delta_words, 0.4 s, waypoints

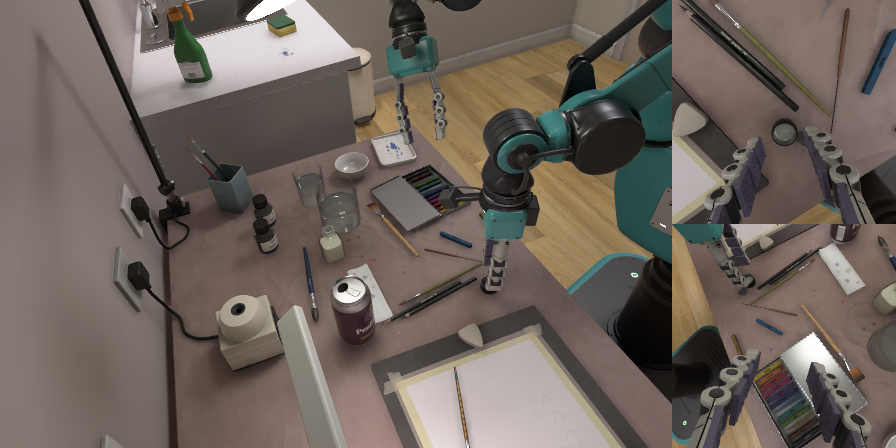R 99 468 719, 7 87 -49, -92 25 32, 50. L 180 603 485, -1 100 0, 15 0 99, 42. Camera 1408, -10 69 72, 99 14 0

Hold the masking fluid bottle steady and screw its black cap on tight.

R right 0 L down 30 near 1
